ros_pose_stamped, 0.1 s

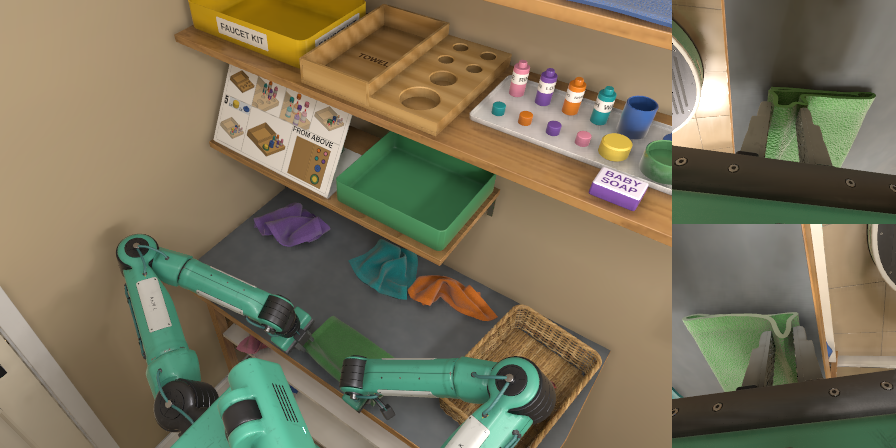R 415 9 35, 32 4 -95, -95 6 -31, 19. L 434 240 35, 32 -10 -94, 94 -6 32, 25. Base. Camera -155 -385 1362, 54 45 -71, 61 -79 -4
right_pose: {position: {x: 0.4150, y: 0.0087, z: 0.0354}, orientation: {x: -0.679, y: 0.716, z: -0.095, w: 0.131}}
right_gripper: {position: 0.0190}
left_pose: {position: {x: 0.4341, y: 0.2404, z: 0.0349}, orientation: {x: 0.723, y: 0.670, z: 0.084, w: 0.145}}
left_gripper: {position: 0.0255}
base: {forward: 0.0000, left: 0.0000, turn_left: 0.000}

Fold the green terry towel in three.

right_pose: {position: {x: 0.4046, y: 0.0081, z: 0.0423}, orientation: {x: -0.680, y: 0.720, z: -0.075, w: 0.114}}
right_gripper: {position: 0.0444}
left_pose: {position: {x: 0.4240, y: 0.2406, z: 0.0415}, orientation: {x: 0.725, y: 0.673, z: 0.070, w: 0.129}}
left_gripper: {position: 0.0439}
base: {forward: 0.0000, left: 0.0002, turn_left: 0.000}
